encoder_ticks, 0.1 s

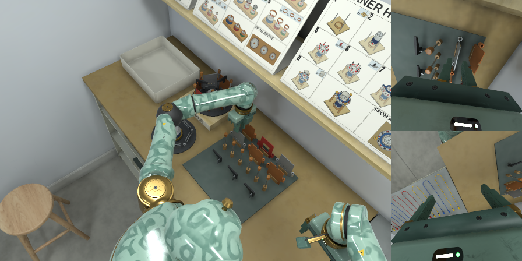R joints 133 28 -94 105 -96 116 -142, 402 -89 323, 0 0 -100, 0 100 0, 110. L joints 93 65 -81 80 125 -114 -27, 519 466 130, 0 0 -100, 98 19 0, 24. Torso joints 304. Base. Camera 21 -150 1169, 25 53 -81, 90 -45 -1
3558,2365,982,3238,954,3367,437,110,3107,2784,1127,2955,3469,747,1744,24,304,0,0,2048

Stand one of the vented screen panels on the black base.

3558,2365,982,3238,954,3367,437,110,3087,2785,1129,2956,3451,772,1730,24,304,0,0,2048
